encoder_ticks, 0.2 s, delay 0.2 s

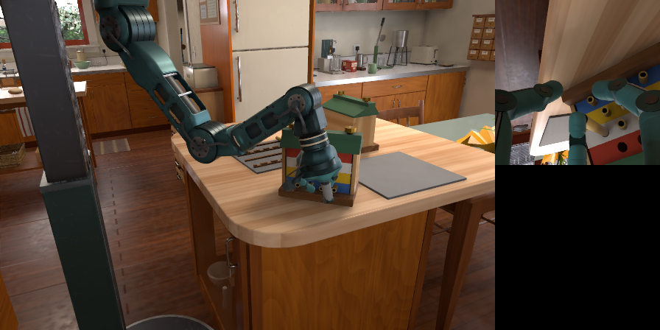R joints 51 33 91 -2 -105 -120, 442 -329 1002, 39 37 -85, 19 87 46, 33, tips 0 -26 153, 23 13 153, -19 11 151. Torso joints 745. Base. Camera -23 -971 1377, 36 86 -37, 92 -40 -3
2627,2426,3079,2022,856,688,33,0,-26,153,23,13,153,-19,11,151,745,0,0,2048

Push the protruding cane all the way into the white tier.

2563,2428,3083,2000,847,740,36,0,-26,153,22,13,153,-24,14,154,745,0,0,2048
